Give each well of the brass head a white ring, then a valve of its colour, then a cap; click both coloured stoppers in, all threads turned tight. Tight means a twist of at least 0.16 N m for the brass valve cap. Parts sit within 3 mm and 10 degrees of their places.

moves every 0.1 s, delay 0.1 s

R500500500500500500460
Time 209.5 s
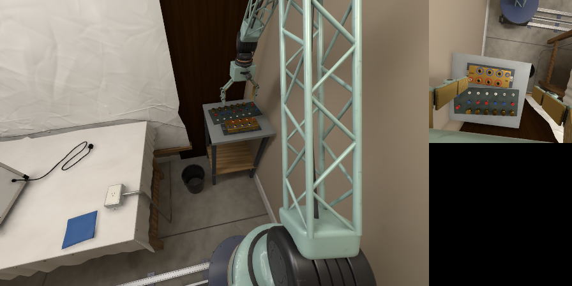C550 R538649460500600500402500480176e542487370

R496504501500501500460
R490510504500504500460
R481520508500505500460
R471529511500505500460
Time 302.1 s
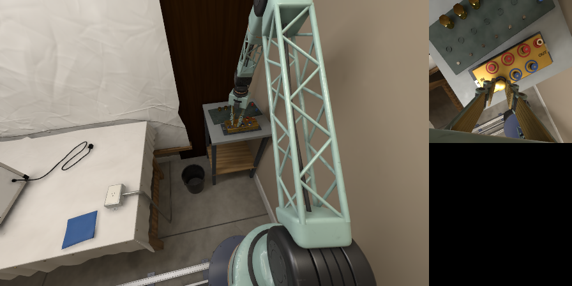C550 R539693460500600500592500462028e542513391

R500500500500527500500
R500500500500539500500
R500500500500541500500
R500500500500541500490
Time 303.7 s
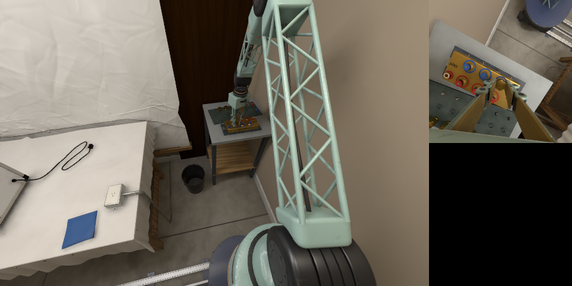C550 R539693460500600500408500461028e542513391

R500500500500541501500
R500500500500541501500
R500500500500541500500
R500500500500541501500
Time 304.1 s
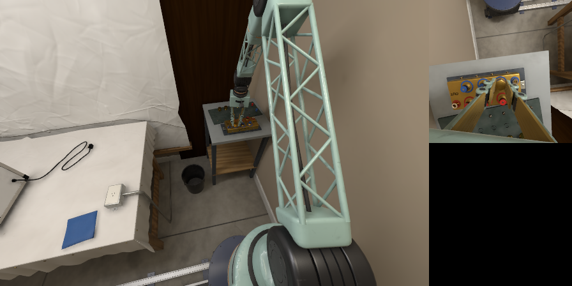C550 R539693460500600500403500522028e542513391

R500500500500541501500
R500500500500541500500
R500500500500541500500
R500500500500540501500
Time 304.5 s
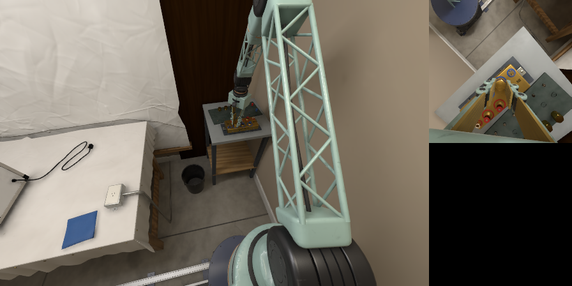C550 R539693460500600500434500575028e542513391

R500500500500540500500
R500500500500541500500
R500500500500541501500
R500500500500541500500
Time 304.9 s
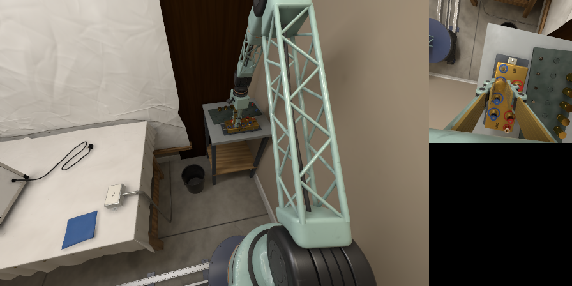C550 R539693460500600500490500599028e542513391

R500500500500541500500
R500500500500541501500
R500500500500540500500
R500500500500540500500
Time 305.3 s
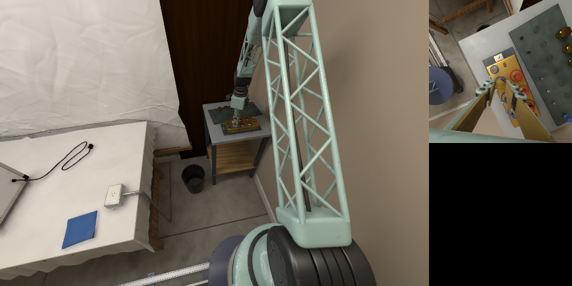C550 R539693460500600500549500587028e542513391

R500500500501541500500
R500500500500541500500
R500500500500541500500
R500500500501536500500
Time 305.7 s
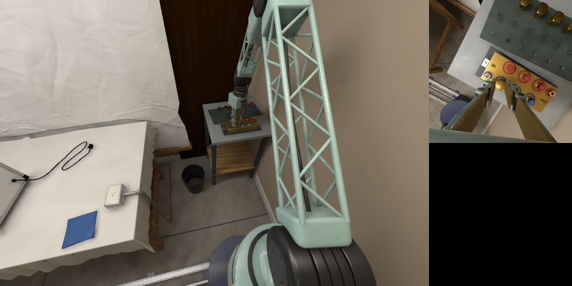C550 R539693460500600500591500542028e542513391

R500500500500520500500
R500500500500506500500
hold
hold
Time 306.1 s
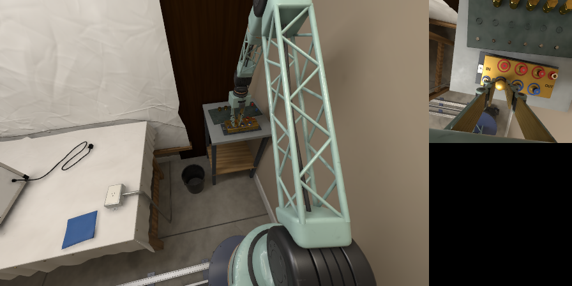C550 R539693460500600500597500525028e542513391

R500500500501498500510
R500500500500494500500
R500500500500481500500
R500500500501467500500
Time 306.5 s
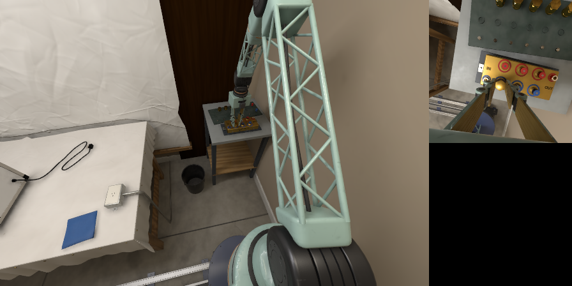C550 R539694460500600500593500538038e542513391

R500500500501460500500
R500500500500459500500
R500500500500460500500
R500500500500460500500
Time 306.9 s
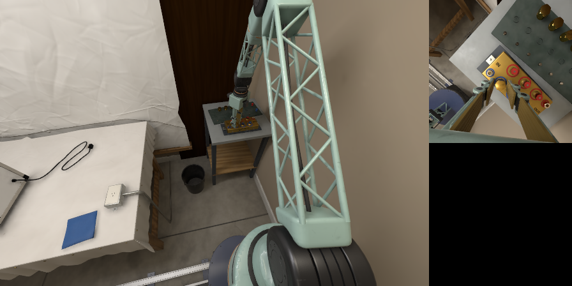C550 R539694460500600500554500584038e542513391

R500500500500460500500
R500500501500460500500
R500500500500459500500
R500500500500460500500
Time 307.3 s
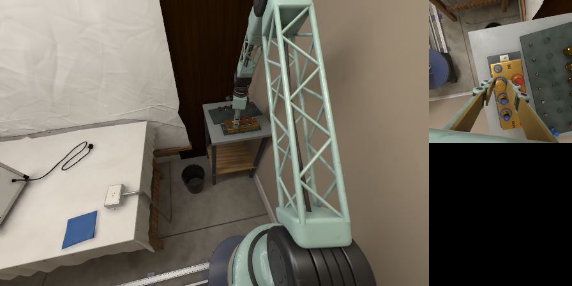C550 R539693460500600500496500600038e542513391

R500500500500460500500
R500500500500460500500
R500500500500460500500
R500500500500460500500
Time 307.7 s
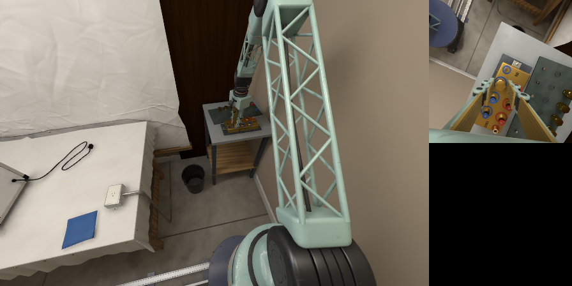C550 R539694460500600500439500580038e542513391

R500500500500460500500
R500500500500460500500
R500500500500460500500
R500500500500460500500
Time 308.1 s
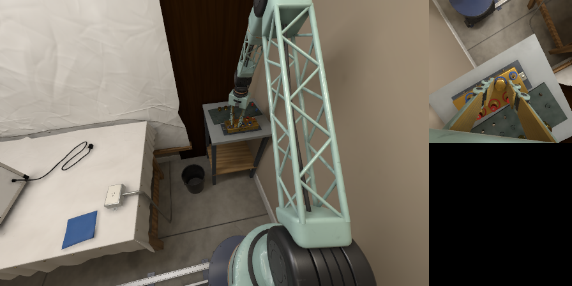C550 R539694460500600500405500530038e542513391

R500500500501460500500
R500500500501459500500
R500500499500459500500
R500500500500460499500
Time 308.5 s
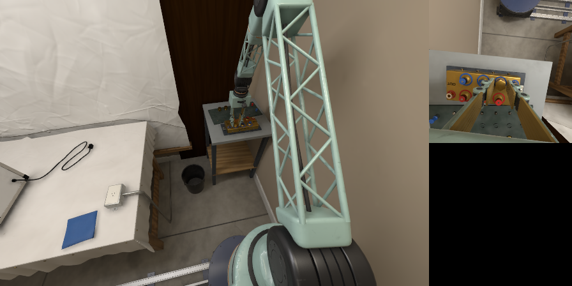C550 R539693460499600500405500470038e542513391

R500500500500460499500
R500500500500460500500
R500500501500460500500
R500500500500460500500
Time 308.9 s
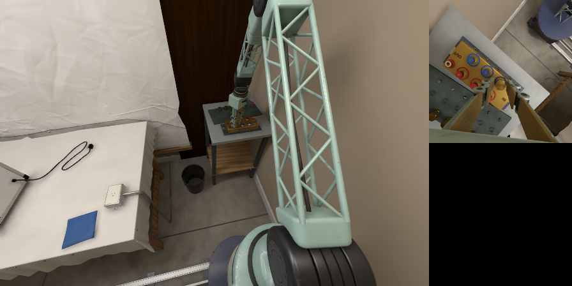C550 R539694460500600500440500420038e542513391

R500500499500460500500
R500500500500460500500
R500500500500460500500
R500500500500460500500
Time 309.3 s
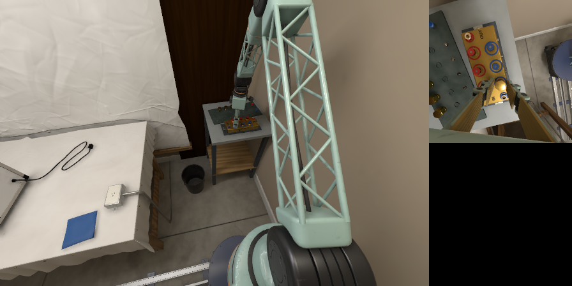C550 R539694460500600500496500400038e542513391

R500500500500460500500
R500500500500460500500
R500500500500460500500
R500500500500464500484
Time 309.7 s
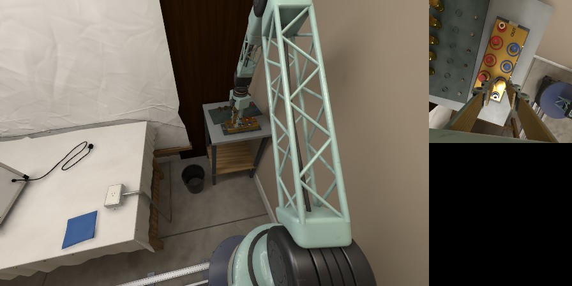C550 R539693460500600500554500416038e542513391

R500500500500478500500
R500500500500497500500
R500500500500519500500
R500500500500534500500
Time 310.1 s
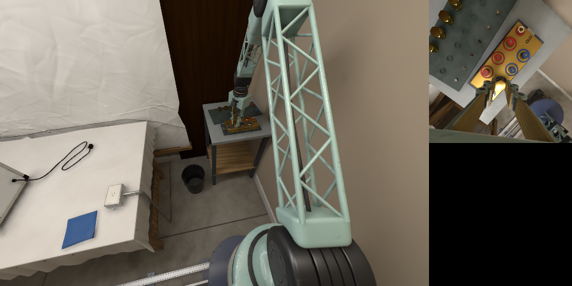C550 R539694460500600500560500420028e542513391

R500500500500540500500
R500500500500541500490
R500500500500541500500
R500500500500541500500
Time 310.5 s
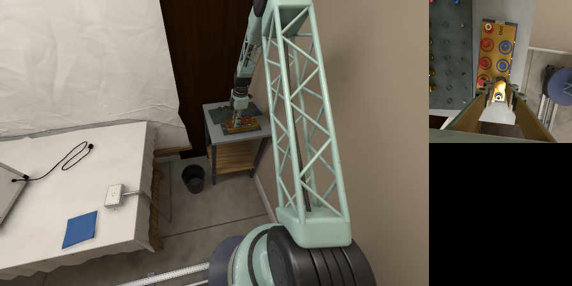C550 R539694460500600500503500400028e542513391

R500500500500540500500
R500500500500540500500
R500500500500541500500
R500500500500541500500
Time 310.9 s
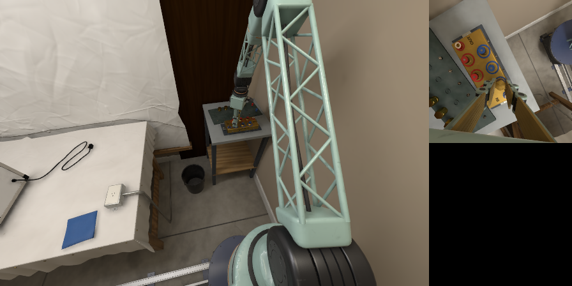C550 R539694460500600500445500417028e542513391

R500500500500540500500
R500500500500540500500
R500500500500541500500
R500500500500541500500
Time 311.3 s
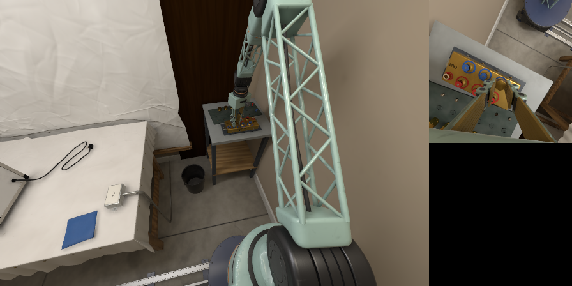C550 R539694460500600500407500464028e542513391

R500500500500541500500
R500500500500540500500
R500500500500540500500
R500500500500540500500
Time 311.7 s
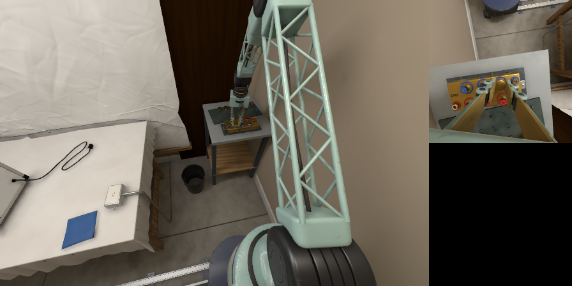C550 R539694460500600500403500524028e542513391

R500500500500541500500
R500500500500541500500
R500500500500540500500
R500500500500540500500
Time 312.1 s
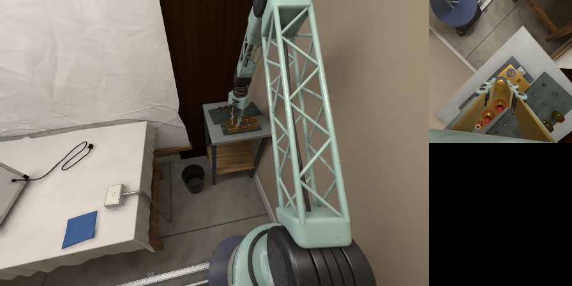C550 R539694460500600500435500576028e542513391

R500500500500541500500
R500500500500541500500
R500500500500540500500
R500500500500540500500
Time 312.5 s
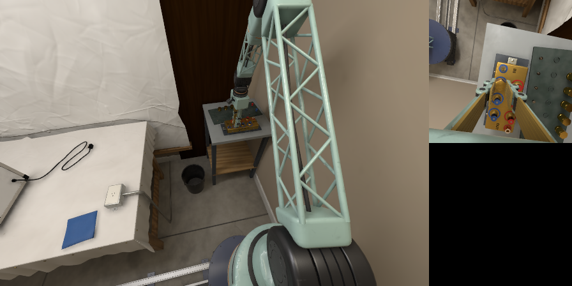C550 R539694460500600500490500600028e542513391

R500500500500540500500
R500500500500533500500
R500500500500524500500
R500500500500519500500
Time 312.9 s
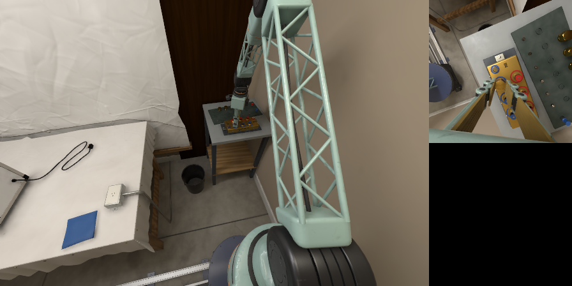C550 R539694460500600500538500592028e542513391

R500500500500517500500
R500500500500517500500
R500500500500517500500
R500500500500513500500
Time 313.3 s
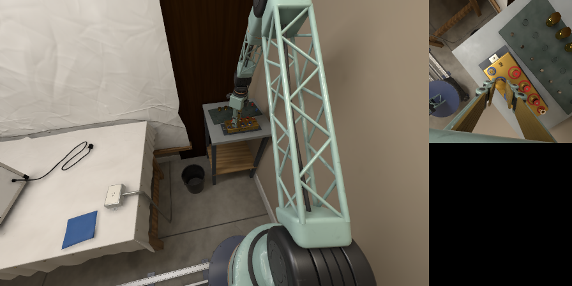C550 R539694460500600500558500581029e542513391

hold
hold
R500500500500503500510
R500500500500503500508
hold
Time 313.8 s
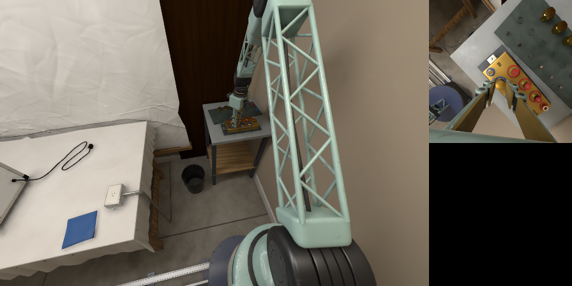C550 R539694460500600500562500579029e542513391

hold
hold
hold
R500497500500493500500
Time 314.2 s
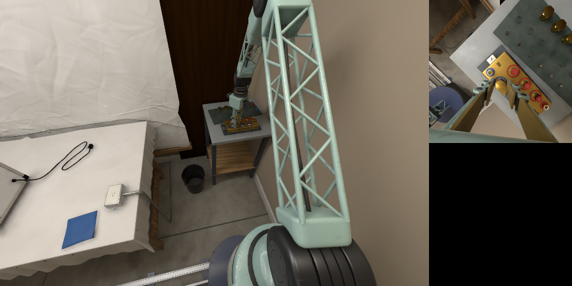C550 R539694460500600500563500577037e542513391

R500494500500485500500
R500489500500482500500
R500487500500481500500
R498489503500481500500
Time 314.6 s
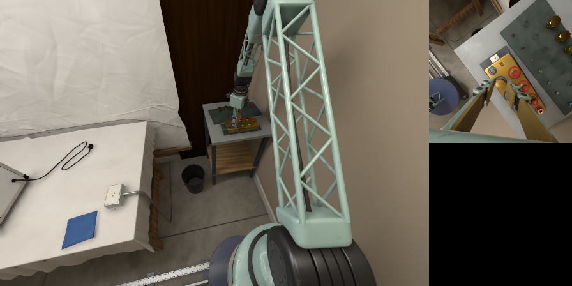C550 R539690460500600500545500589037e542510389

R496492508500482500500
R493496516500482500500
R490498521500482500500
R488501526500482500500
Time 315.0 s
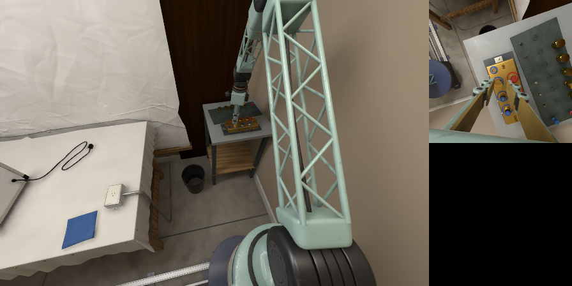C550 R537687465500600500519500598037e540512390

R487502528500482500500
R487502529501482500500
R487502528501482500500
R486502529501482500500
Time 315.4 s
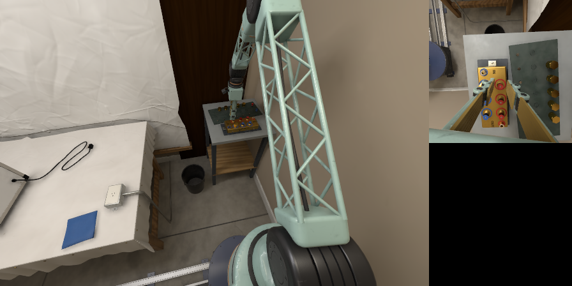C550 R531688477500600499491501600037e537520395

R486503529501482501500
R487503529502482501500
R487503529502482501500
R487502528502482500500
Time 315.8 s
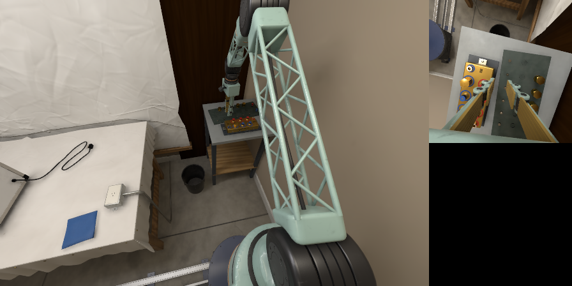C550 R526689489500600499464501593037e534530400

R487504528502482500500
R486503529502482500500
R486503529501482501500
R486503529501482501500
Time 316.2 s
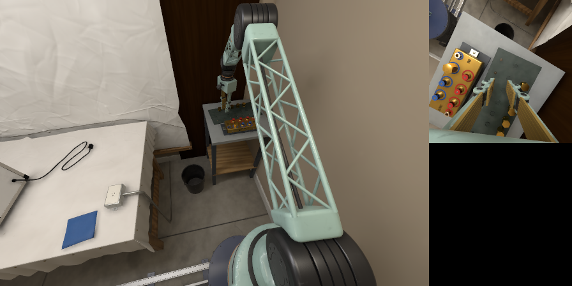C550 R520690502500600499440501580037e530543405

R488503529502482500500
R488505527502482500500
R488507525502482501500
R490508522502482501500
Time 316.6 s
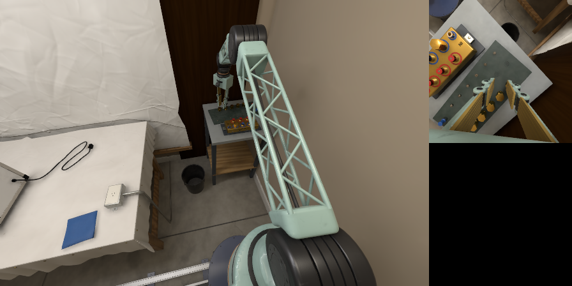C550 R514691513500600499420501560037e527558409

R492509517502482500500
R495511511502482500500
R497512505501482501500
R499508502501485501500
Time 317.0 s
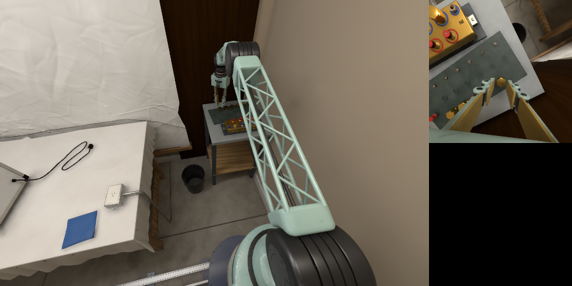C550 R511695520500600499407501536037e526568411

R500506501501490500500
R500503500501495500500
hold
hold
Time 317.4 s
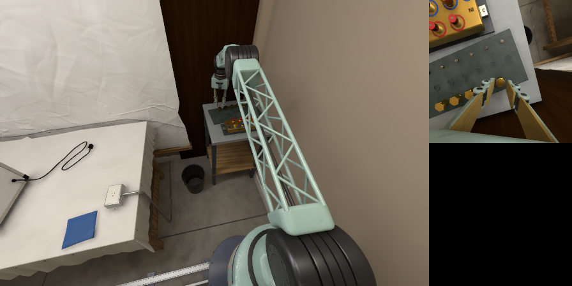C550 R511697520500600500403500523037e526568411

R500504499500497500500
R500510499500493500500
R500513499
R500511500
